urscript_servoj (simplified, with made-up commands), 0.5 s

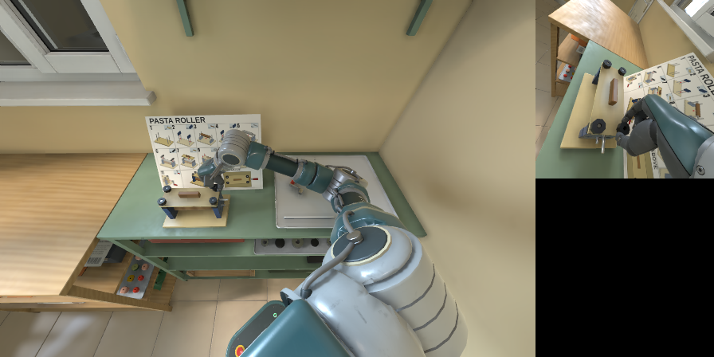R joints 35 47 -34 116 51 -77 16, 515 -145 124, -2 -2 -100, 87 48 -3, 7, tips 16 33 123, 15 68 125, 7 44 68, -10 40 60, -21 40 54. Torso joints 723. Base. Head -39 50. Camera 112 -52 620, 50 -40 -77, -63 -78 0
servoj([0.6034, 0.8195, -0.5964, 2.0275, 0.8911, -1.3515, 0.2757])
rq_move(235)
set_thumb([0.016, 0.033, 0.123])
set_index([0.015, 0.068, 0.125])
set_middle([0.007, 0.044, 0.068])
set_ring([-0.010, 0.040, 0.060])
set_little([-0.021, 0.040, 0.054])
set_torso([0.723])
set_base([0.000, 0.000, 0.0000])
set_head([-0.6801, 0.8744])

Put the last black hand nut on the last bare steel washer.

servoj([0.6392, 0.5745, -0.6899, 2.0794, 0.2697, -1.9156, 1.1448])
rq_move(255)
set_thumb([0.015, 0.036, 0.122])
set_index([0.016, 0.063, 0.124])
set_middle([0.007, 0.044, 0.064])
set_ring([-0.010, 0.041, 0.056])
set_little([-0.021, 0.041, 0.052])
set_base([0.000, 0.000, -0.0005])
